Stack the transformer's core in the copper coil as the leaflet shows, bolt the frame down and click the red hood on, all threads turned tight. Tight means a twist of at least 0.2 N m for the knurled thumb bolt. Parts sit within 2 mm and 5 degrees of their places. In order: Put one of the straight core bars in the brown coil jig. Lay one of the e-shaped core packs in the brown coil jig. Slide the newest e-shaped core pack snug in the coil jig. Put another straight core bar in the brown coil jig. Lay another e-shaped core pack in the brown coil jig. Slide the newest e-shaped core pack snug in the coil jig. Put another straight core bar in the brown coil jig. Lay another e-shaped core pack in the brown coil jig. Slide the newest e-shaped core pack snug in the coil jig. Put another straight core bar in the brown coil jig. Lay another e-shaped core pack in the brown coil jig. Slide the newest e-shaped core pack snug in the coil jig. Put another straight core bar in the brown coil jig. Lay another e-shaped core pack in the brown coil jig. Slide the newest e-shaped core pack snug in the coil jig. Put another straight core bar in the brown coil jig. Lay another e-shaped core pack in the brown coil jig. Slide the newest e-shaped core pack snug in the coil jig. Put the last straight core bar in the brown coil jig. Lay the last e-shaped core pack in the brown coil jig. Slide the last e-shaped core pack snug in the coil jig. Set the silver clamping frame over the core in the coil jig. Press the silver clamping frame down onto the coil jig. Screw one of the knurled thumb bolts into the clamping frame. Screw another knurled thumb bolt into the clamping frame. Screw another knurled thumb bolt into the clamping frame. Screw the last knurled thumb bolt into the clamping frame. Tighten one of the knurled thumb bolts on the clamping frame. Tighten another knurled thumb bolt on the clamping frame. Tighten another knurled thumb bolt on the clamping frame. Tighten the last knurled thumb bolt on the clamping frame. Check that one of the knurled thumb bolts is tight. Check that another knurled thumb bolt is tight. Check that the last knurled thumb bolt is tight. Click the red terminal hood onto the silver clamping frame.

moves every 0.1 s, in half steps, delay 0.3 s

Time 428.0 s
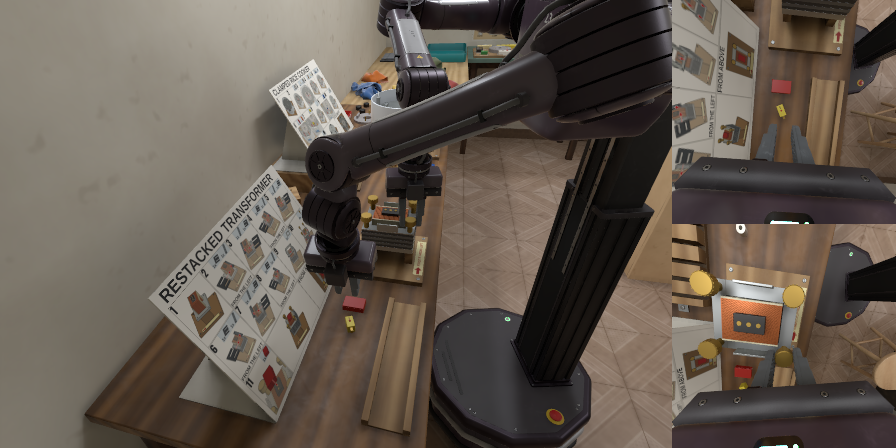C534 R535619426500600500599500486025e536521493 L499621377507597525597500475020e559516339

R502498502500558500500
R502498502500538500500
R502498502500524500500
R502498502500512500500
hold
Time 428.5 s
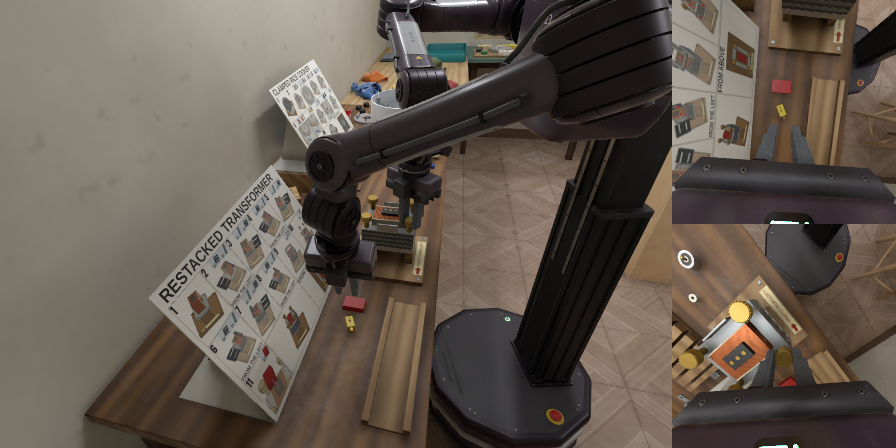C534 R535619425500600500562500422024e535522494 L499621377507596525597500475020e559516339

hold
R502498502500502502510
hold
hold
hold
hold
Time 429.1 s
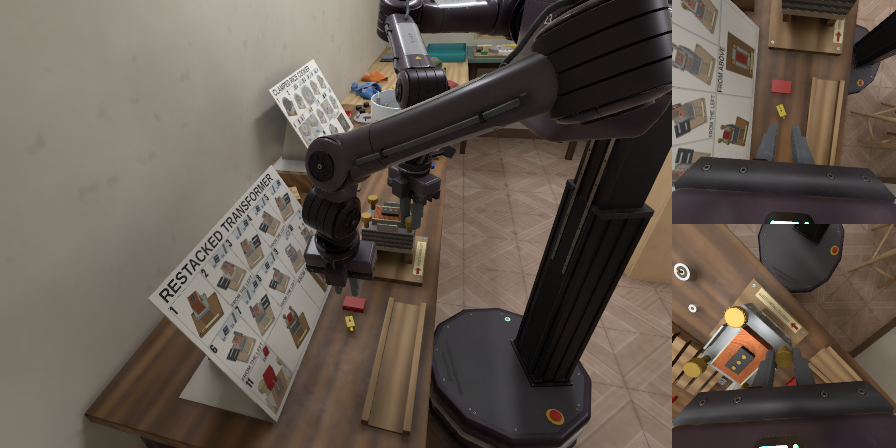C534 R535619425500600500556500417024e535523494 L499621377507596525597500475020e559516339

hold
hold
hold
R504484503500462500500e500480498
R502468502500424500500e502460498
R495464503500410500500e507448495
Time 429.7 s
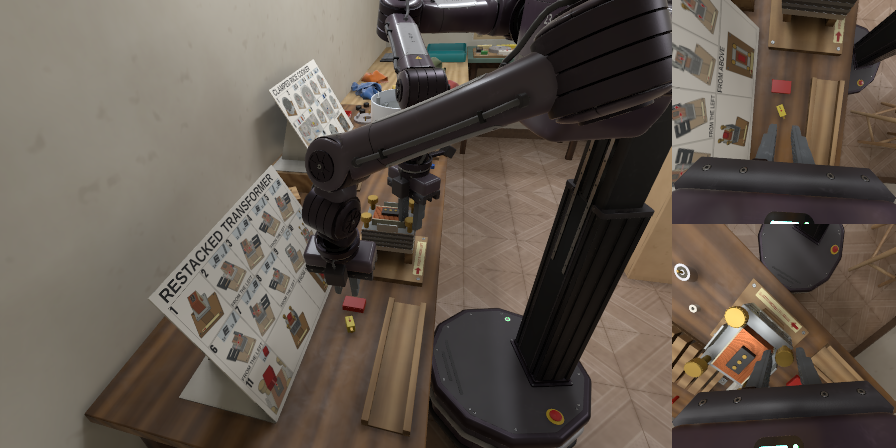C534 R535619426499600500556500417034e535523494 L499621377507596525597500474020e559516339

R484470507500410500500
R465480512500410500500
R448494517500410500500
R441500520500408500500e507470495
R441500520500408500500
